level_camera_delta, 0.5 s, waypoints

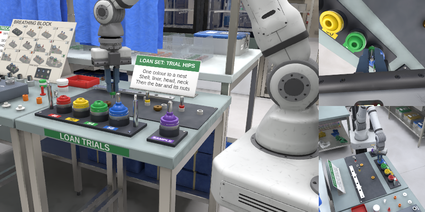R -140 252 912, 0 100 0, 92 -1 38, 11. Camera 359, 1 32 95, 100 -2 0

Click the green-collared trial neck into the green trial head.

R459504490500500501496
